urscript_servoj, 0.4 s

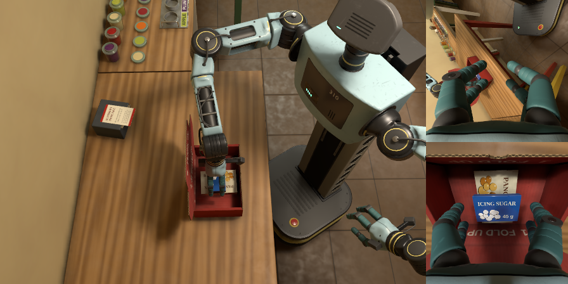R joints 95 21 -109 91 95 -73 9, 471 -47 938, 0 0 -100, 51 86 0, 108, tips 18 -62 131, 19 62 132, -19 63 131, -19 -62 131. L joints 57 131 -75 130 147 -75 -105, 229 333 1060, 0 -71 -70, 1 70 -71, 32, tips 18 24 131, 19 -24 131, -19 -24 131, -19 25 131. Torso joints 741. Base. Camera 728 404 2184, -23 -40 -89, -85 53 -3
servoj([1.6632, 0.3697, -1.8951, 1.5923, 1.6498, -1.2739, 0.1606]) # right
rq_move(8) # right
set_thumb([0.018, -0.062, 0.131]) # right
set_index([0.019, 0.062, 0.132]) # right
set_middle([-0.019, 0.063, 0.131]) # right
set_ring([-0.019, -0.062, 0.131]) # right
servoj([0.9981, 2.2819, -1.3004, 2.2684, 2.5689, -1.3113, -1.8411]) # left
rq_move(181) # left
set_thumb([0.018, 0.024, 0.131]) # left
set_index([0.019, -0.024, 0.131]) # left
set_middle([-0.019, -0.024, 0.131]) # left
set_ring([-0.019, 0.025, 0.131]) # left
set_torso([0.741])
set_base([0.000, 0.000, 0.0000])

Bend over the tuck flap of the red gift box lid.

servoj([1.7955, 0.8444, -1.8715, 2.0820, 1.6563, -1.2326, 0.0685]) # right
set_index([0.019, 0.063, 0.132]) # right
set_middle([-0.019, 0.063, 0.132]) # right
servoj([1.0002, 2.2875, -1.2948, 2.2740, 2.5713, -1.3135, -1.8366]) # left
set_ring([-0.019, 0.024, 0.131]) # left
set_torso([0.739])
set_base([0.000, 0.000, 0.0001])
